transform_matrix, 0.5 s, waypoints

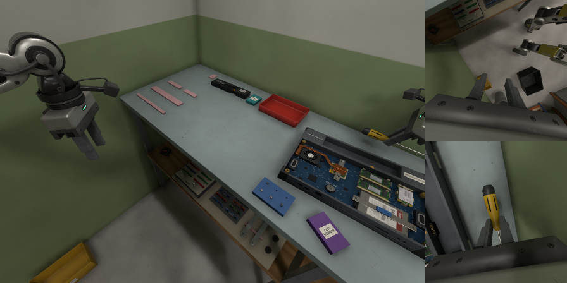R 499 -584 904, 30 7 -95, 70 -69 17, 16. L 410 272 990, -11 -3 -99, -98 -13 11, 40. Base. Camera 120 -2 1308, 69 -2 -72, -3 -100 0
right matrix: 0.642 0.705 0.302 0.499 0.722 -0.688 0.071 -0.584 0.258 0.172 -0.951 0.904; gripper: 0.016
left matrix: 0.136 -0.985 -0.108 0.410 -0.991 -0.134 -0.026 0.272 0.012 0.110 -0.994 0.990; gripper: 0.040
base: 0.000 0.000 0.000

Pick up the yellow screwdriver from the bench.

right matrix: 0.449 0.831 0.329 0.482 0.811 -0.534 0.238 -0.486 0.374 0.160 -0.914 0.953; gripper: 0.000
left matrix: 0.775 -0.579 -0.252 0.386 -0.632 -0.704 -0.324 0.173 0.010 0.410 -0.912 1.022
